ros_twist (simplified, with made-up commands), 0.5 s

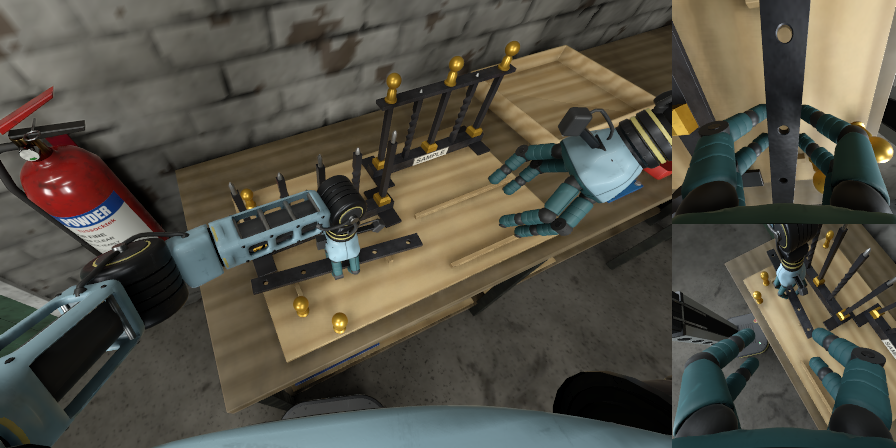R 359 -286 354, 12 56 -82, 98 -21 0, 59, tips 18 -38 131, 19 37 131, -19 38 131, -19 -38 131. L 432 -53 75, 0 0 -100, -98 -19 0, 27, tips 18 21 130, 19 -22 131, -19 -22 131, -19 21 131. Base. Head -6 56. Camera 125 -10 696, 55 -6 -83, -11 -99 0

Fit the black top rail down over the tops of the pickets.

right_twist: {linear: {x: 0.000, y: 0.000, z: 0.000}, angular: {x: 0.00, y: 0.00, z: 0.00}}
right_gripper: {position: 0.059}
right_thumb: {thumb_x: 0.000, thumb_y: 0.000, thumb_z: 0.000}
right_index: {index_x: 0.000, index_y: 0.000, index_z: 0.000}
right_middle: {middle_x: 0.000, middle_y: 0.000, middle_z: 0.000}
right_ring: {ring_x: 0.000, ring_y: 0.000, ring_z: 0.000}
left_twist: {linear: {x: 0.039, y: 0.007, z: 0.239}, angular: {x: -0.02, y: 0.00, z: 0.00}}
left_gripper: {position: 0.013}
left_thumb: {thumb_x: 0.000, thumb_y: 0.000, thumb_z: 0.000}
left_index: {index_x: 0.000, index_y: 0.000, index_z: 0.000}
left_middle: {middle_x: 0.000, middle_y: 0.000, middle_z: 0.000}
left_ring: {ring_x: 0.000, ring_y: 0.000, ring_z: 0.000}
cmd_vel: {linear: {x: 0.000, y: 0.000}, angular: {z: 0.000}}
head: {pan: 0.00, tilt: 0.00}
